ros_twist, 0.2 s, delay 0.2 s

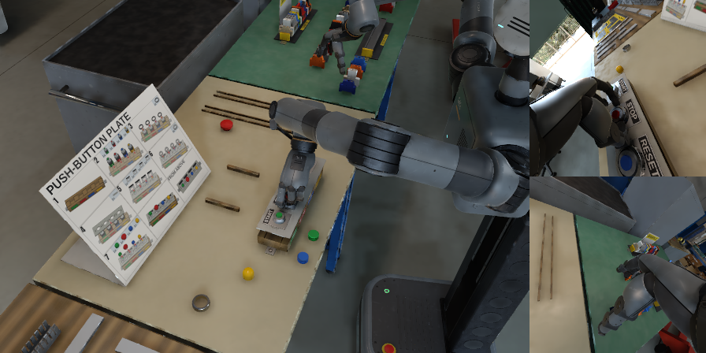R 442 -430 152, 0 0 -100, 58 -82 0, 96, tips 17 -13 122, 29 106 123, 6 107 125, -18 107 121. L 518 102 66, 0 1 -100, -13 -99 -1, 20, tips 19 -21 109, 26 -69 109, 6 -45 63, -14 -42 56. Base. Camera 455 949 991, 10 -70 -71, -99 -14 0

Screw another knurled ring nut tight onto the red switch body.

right_twist: {linear: {x: 0.000, y: 0.000, z: 0.000}, angular: {x: 0.00, y: 0.00, z: 0.00}}
right_gripper: {position: 0.096}
right_thumb: {thumb_x: 0.000, thumb_y: 0.000, thumb_z: 0.000}
right_index: {index_x: 0.000, index_y: 0.000, index_z: 0.000}
right_middle: {middle_x: 0.000, middle_y: 0.000, middle_z: 0.000}
right_ring: {ring_x: 0.000, ring_y: 0.000, ring_z: 0.000}
left_twist: {linear: {x: 0.000, y: -0.001, z: -0.002}, angular: {x: 0.06, y: -0.01, z: -0.31}}
left_gripper: {position: 0.005}
left_thumb: {thumb_x: 0.000, thumb_y: 0.000, thumb_z: 0.000}
left_index: {index_x: 0.000, index_y: 0.000, index_z: 0.000}
left_middle: {middle_x: 0.000, middle_y: 0.000, middle_z: 0.000}
left_ring: {ring_x: 0.000, ring_y: 0.000, ring_z: 0.000}
cmd_vel: {linear: {x: 0.000, y: 0.000}, angular: {z: 0.00}}
